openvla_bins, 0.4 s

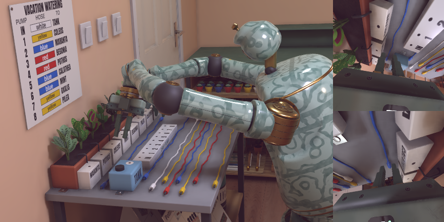R -27 9 2001, 8 67 74, -97 -12 22, 19. L -149 75 1572, -21 97 -11, 96 19 -20, 19. Base. Camera 632, -6 -96 -29

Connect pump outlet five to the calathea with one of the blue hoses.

128 134 139 128 130 128 45 128 128 128 128 128 128 44 128 128 128
